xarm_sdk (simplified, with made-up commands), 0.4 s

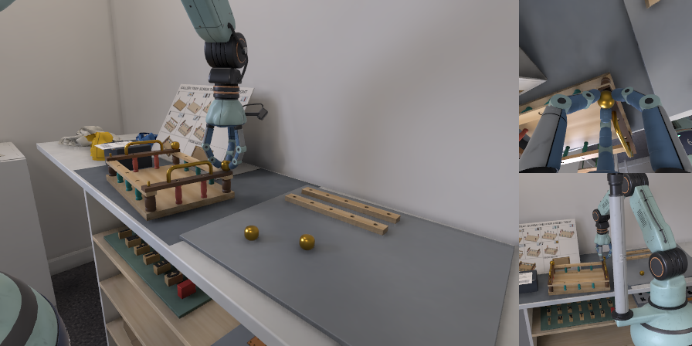R 477 179 95, 0 0 -100, -84 -55 0, 21, tips 0 -17 146, 16 10 146, -17 10 146. Base. Camera 33 -362 284, 69 66 -30, 70 -71 3
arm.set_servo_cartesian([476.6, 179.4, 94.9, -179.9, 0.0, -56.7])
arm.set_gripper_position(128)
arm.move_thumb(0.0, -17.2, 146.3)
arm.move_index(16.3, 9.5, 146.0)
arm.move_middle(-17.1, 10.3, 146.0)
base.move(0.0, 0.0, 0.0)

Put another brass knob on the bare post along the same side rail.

arm.set_servo_cartesian([477.2, 179.2, 102.4, -180.0, 0.0, -33.0])
arm.set_gripper_position(166)
arm.move_thumb(0.0, -20.6, 146.1)
arm.move_index(19.3, 10.7, 146.1)
arm.move_middle(-19.5, 12.5, 146.1)
base.move(-0.2, -0.2, 0.0)
